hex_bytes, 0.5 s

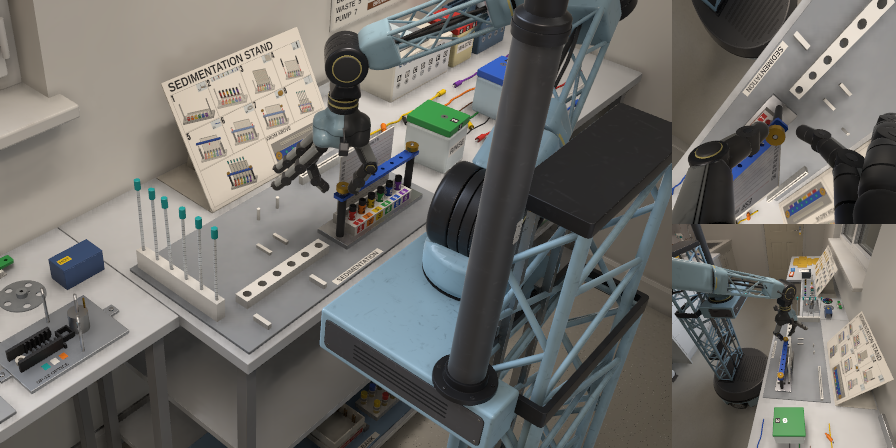R 63 1011 1466, 1 100 -1, -100 1 2, 36, tips 0 -33 177, 30 122 160, 0 27 178, -30 123 159. Camera 1952, 4 60 80, 100 -6 0

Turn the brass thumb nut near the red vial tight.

7E266F805800800801C978008017F78008008008008008008008137F9
